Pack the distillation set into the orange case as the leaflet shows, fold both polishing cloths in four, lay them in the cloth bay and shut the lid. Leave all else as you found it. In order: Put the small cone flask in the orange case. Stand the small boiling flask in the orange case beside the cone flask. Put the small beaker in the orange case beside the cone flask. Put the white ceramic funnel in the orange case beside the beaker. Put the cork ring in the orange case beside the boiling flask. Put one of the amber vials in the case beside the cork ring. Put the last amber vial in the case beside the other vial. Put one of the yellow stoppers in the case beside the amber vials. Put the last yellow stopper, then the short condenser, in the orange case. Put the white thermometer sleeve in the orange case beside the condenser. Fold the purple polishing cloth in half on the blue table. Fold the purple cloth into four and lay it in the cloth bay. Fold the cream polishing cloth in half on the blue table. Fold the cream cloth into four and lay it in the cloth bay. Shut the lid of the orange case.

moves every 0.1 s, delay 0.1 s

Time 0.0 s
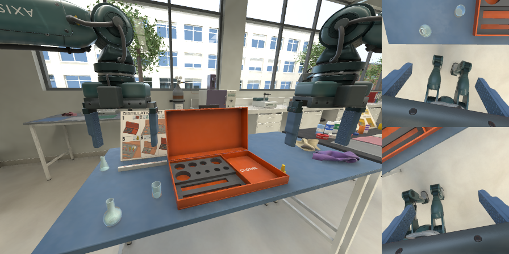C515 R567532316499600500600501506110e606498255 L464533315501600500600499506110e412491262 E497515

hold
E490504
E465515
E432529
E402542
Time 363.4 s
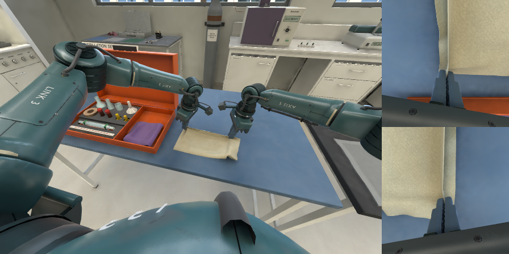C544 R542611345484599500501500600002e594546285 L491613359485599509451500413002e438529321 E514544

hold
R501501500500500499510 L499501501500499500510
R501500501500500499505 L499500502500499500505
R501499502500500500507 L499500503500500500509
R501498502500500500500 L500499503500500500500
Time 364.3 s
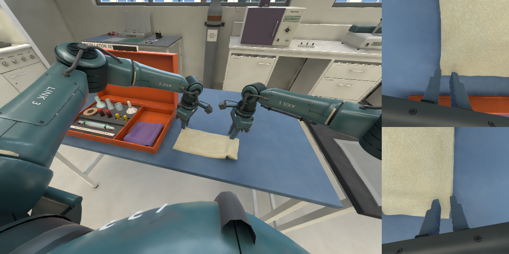C544 R543611346485599500501500600022e594546286 L491612361485599508453500412021e439529321 E514544

R501497503500501500505 L500498503500500500505
R501497503 L501498503
R501498502 L501498503500500500503
R500499502
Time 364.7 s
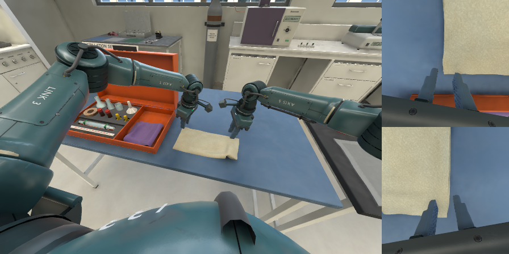C544 R543610348485599500501500600028e593545286 L491611362485599508453500412030e439529321 E514544

R501499501 L501499501
hold
R500500500500500500503
hold
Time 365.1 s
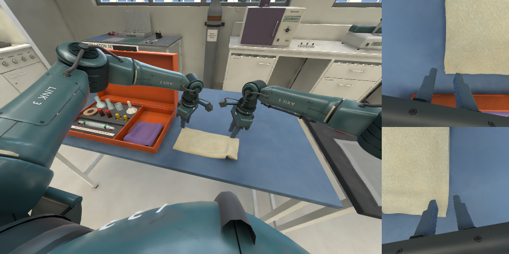C544 R543610348485599500501500600028e593545286 L492611362485599508453500412030e440529321 E514544

hold
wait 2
R501494500 L500492499500500500503
R501488499 L500484497500500500505
R502482496501499500500 L499482492500503500500e495485497
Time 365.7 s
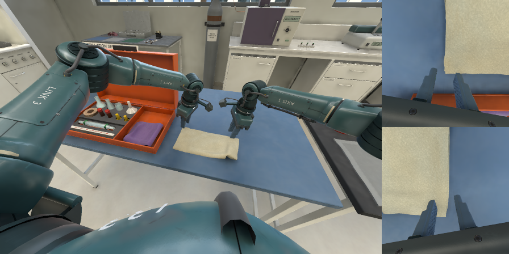C544 R543609348485599500501500600031e593545286 L492610362485599508452500412033e439529321 E514544

R503480493 L499485489499506500500
R505480490e511486493 L499490491498511499500
R506482487 L500496494498514499500
R508485485 L500498496498516499500
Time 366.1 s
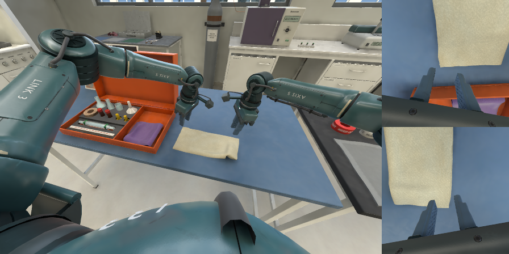C544 R544601345485599501500499600031e596540284 L492604358486599509445500417035e436524320 E514544

R510487483 L500499495498516498503
R510487482 L500499495498516498500
R509488482 L499499495498516498500
R510488482 L499499494498517499500
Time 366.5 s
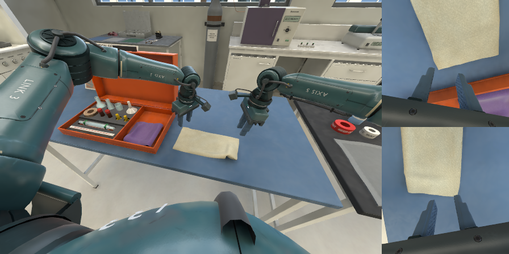C544 R548596339485599501500499600031e603536279 L491603357490599509429499430038e433524319 E514544

R510488482 L500499494498516499500
R510488481 L500499494498516498500
R510488481 L500500493497516498500
R510488482 L499500493497516498500
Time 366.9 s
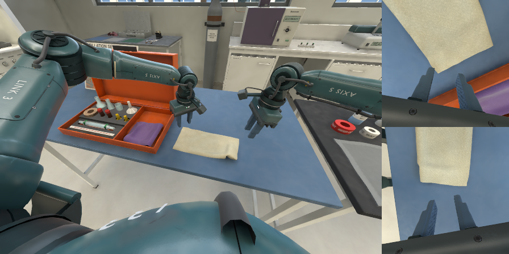C544 R552590330485599501500499600031e610534273 L491602354495600508413500451038e429524319 E514544

R510489482 L499500493498516499500
R510488482 L499500493498516499500
R510488482 L499500492498516498503
R509488482 L499499492498516498500
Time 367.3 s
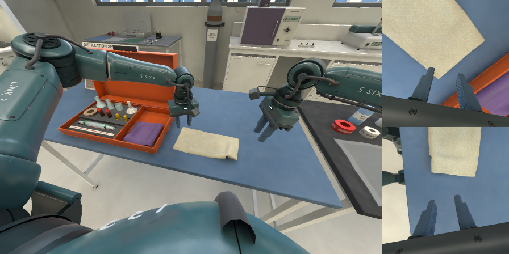C544 R557585322485599501500499600031e616532267 L491602351499600506404500474038e426525318 E514544

R509488481 L499500493498516498500
R510488482 L499500493498516499500
R510489482 L499500492498516499500
R510488481 L499499492498516498500
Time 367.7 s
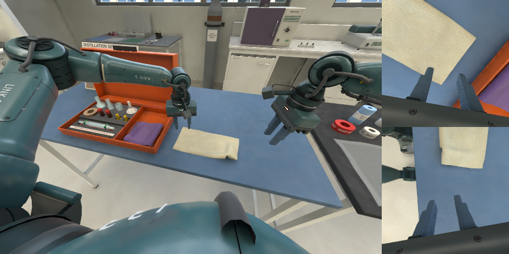C544 R560580316485599501500499600031e621530260 L491602348503600503400503494041e422526318 E514544

R509488482 L499499493498516498500
R508491486 L499500495498513499500
R506494491 L500500496499508499500
R503497495 L500500498499504499500
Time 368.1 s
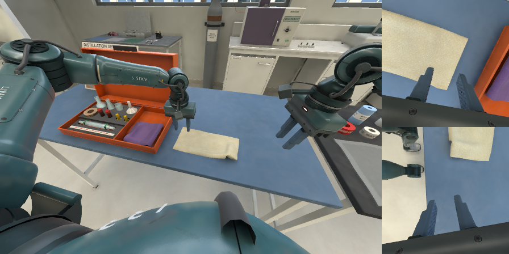C544 R565575307485599501500499600031e624529253 L490602345505600500402505520041e420527317 E514544

hold
R500500500
hold
hold
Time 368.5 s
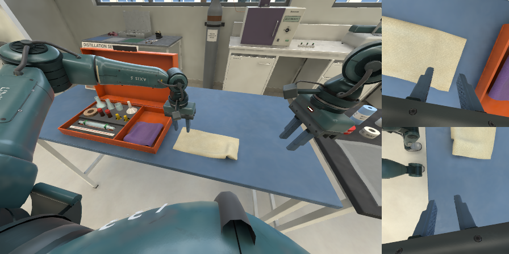C544 R566574306485599501500499600031e625529251 L490602344506600499403506523041e419528317 E514544

L500505501
L500510503500501500503
L499516504e504504502
L499519504500501501500
L499519504
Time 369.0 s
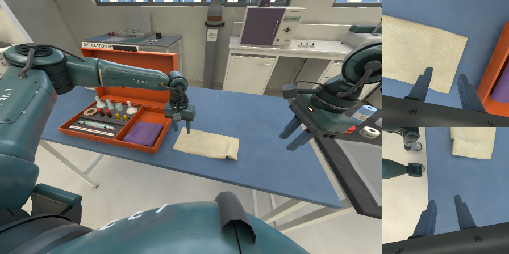C544 R566574306485599501500499600031e625529251 L490606345506600498403506524044e420529317 E514544

L499518503500501500500
L499514502
L500510501
L500509500
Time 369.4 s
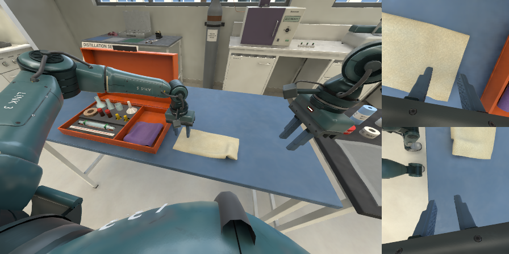C544 R566574306485599501500499600031e625529251 L490613347506600498403506525044e422532318 E514544

L500509500
L500507500
L500505500
hold
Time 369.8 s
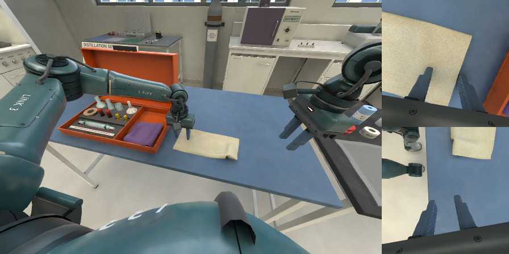C544 R566574306485599501500499600031e625529251 L490617347506600498403506525044e422534319 E514544

hold
hold
L500502500500500500497
L501502500500500500494
hold
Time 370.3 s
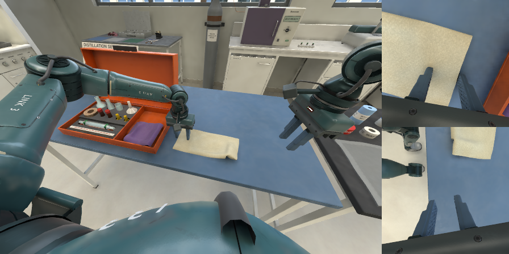C544 R566574306485599501500499600031e625529252 L490617347505600499403505525039e423534319 E514544

L502502499500500500496
L502502499
L502502499500500500496
hold
